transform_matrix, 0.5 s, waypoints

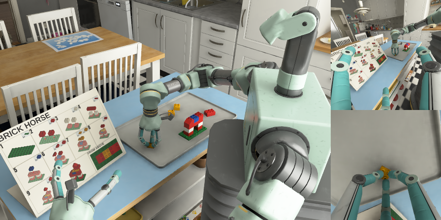R 451 -284 847, 0 0 -100, 2 100 0, 14, tips 0 -15 147, 13 8 147, -13 8 146. L 486 233 1116, 11 -98 -14, -91 -16 38, 142, tips 0 82 147, 71 -41 147, -71 -41 147. Base. Camera 203 729 1676, 15 -83 -54, -98 -19 1
right matrix: -1.000 0.019 0.001 0.451 0.019 1.000 -0.003 -0.284 -0.001 -0.003 -1.000 0.847; gripper: 0.014; thumb: 0.000 -0.015 0.147; index: 0.013 0.008 0.147; middle: -0.013 0.008 0.146
left matrix: 0.400 -0.909 0.114 0.486 -0.081 -0.159 -0.984 0.233 0.913 0.384 -0.137 1.116; gripper: 0.142; thumb: 0.000 0.082 0.147; index: 0.071 -0.041 0.147; middle: -0.071 -0.041 0.147
base: 0.000 0.000 0.000

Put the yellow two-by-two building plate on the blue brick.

right matrix: -0.994 0.106 0.001 0.447 0.106 0.994 -0.002 -0.290 -0.001 -0.002 -1.000 0.867; gripper: 0.000; thumb: 0.000 -0.004 0.142; index: 0.000 0.000 0.140; middle: -0.002 0.001 0.140
left matrix: 0.399 -0.910 0.114 0.486 -0.082 -0.159 -0.984 0.232 0.913 0.383 -0.138 1.116
